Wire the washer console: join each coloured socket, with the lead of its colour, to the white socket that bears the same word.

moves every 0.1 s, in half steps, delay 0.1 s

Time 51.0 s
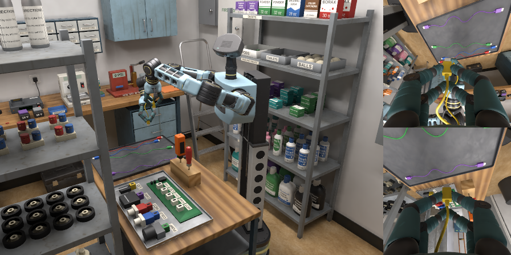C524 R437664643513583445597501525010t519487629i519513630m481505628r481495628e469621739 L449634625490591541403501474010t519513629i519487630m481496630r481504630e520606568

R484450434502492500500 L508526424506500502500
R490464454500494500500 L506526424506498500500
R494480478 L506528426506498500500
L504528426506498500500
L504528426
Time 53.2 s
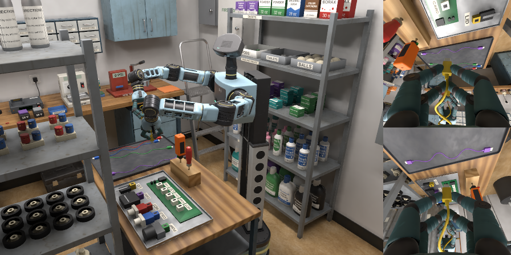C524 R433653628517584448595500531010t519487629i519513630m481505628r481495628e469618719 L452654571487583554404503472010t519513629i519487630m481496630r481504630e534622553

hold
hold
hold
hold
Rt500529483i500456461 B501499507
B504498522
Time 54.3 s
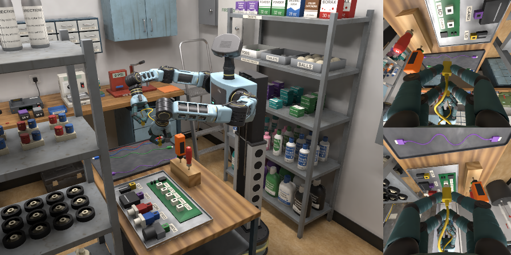C524 R437653610525584451589500545010t519487629i519513630m481505628r481495628e460618704 L464654555479583552409503458010t519513629i519487630m481496630r481504630e549622550

R502498508500500500500 B506497532
hold
hold
B500500500
hold
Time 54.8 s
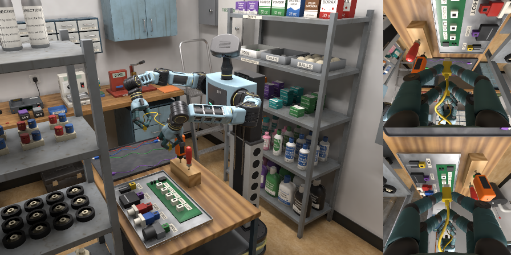C524 R442653598529584454584500554010t519487629i519513630m481505628r481495628e454617694 L474653547473583549414503449010t519513629i519487630m481496630r481504630e558622549

hold
hold
hold
hold
L502500504
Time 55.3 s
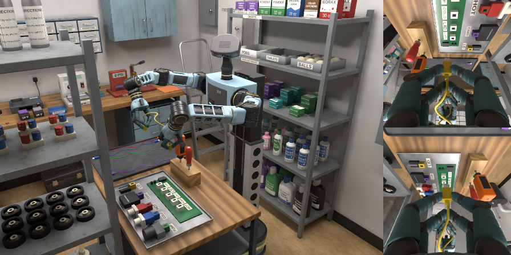C524 R442653597530584454584500554010t519487629i519513630m481505628r481495628e454618694 L474653546473583549414503449010t519513629i519487630m481496630r481504630e559622549

R498506506 L498512506
R496516506 L494528506
R488534510 L486554510
R484546514502500498500 L480576512
R480554516 L474594516
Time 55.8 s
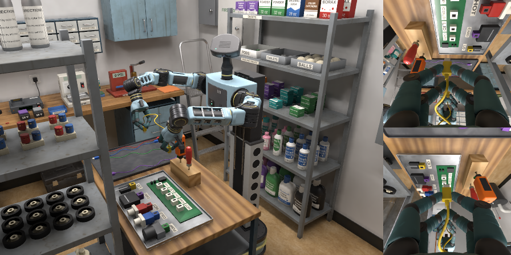C524 R441656598530584454584500554010t519487629i519513630m481505628r481495628e453619694 L473658547473583549414503449010t519513629i519487630m481496630r481504630e558624549

R480554516 L472604516
R484544512 L474604518498498500500
R490530510 L480598518
R496516508500500500500 L486588518
L490580516
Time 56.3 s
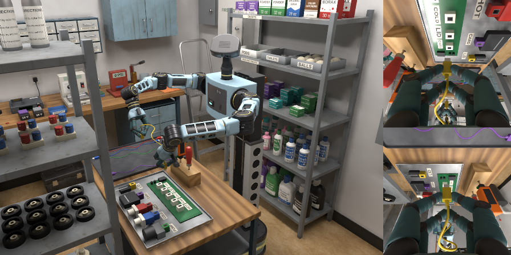C524 R437666600531584455584499554010t519487629i519513630m481505628r481495628e452624695 L467679549474583549414503449010t519513629i519487630m481496630r481504630e554631549

L494570512
L498560510
Rt500528484i500456460 L500546506
L500536504
L502522504
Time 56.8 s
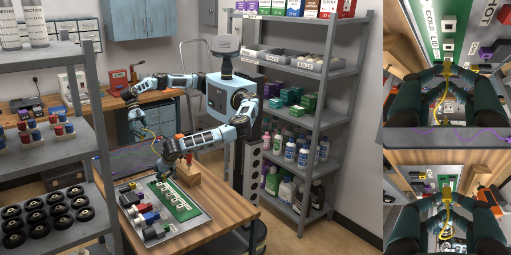C524 R436668601531584455584498554010t519487629i519512630m481505628r481495628e452625695 L465697552473583549414503448010t519513629i519487630m481496630r481504630e552638550

L502512504
hold
hold
hold
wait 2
L500510502
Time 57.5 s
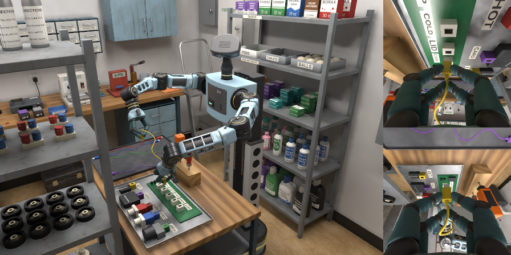C524 R436668601531584455584498554010t519487629i519512630m481505628r481495628e452625695 L465700552473583549415503448010t519513629i519487630m481496630r481504630e551639550

L500520502
L498526504
L498522506
L496518508
L498514508e484502504
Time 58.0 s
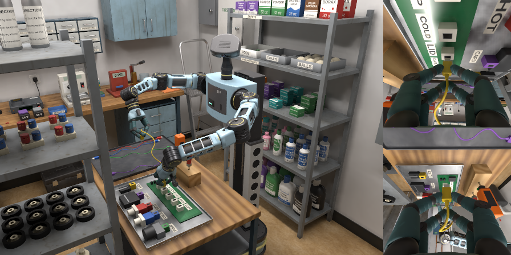C524 R436668601531584455584498554010t519487629i519512630m481505628r481495628e452625695 L465704552473583549414503448010t519513629i519487630m481496630r481504630e550641551

L500512506
L502510504
hold
hold
hold
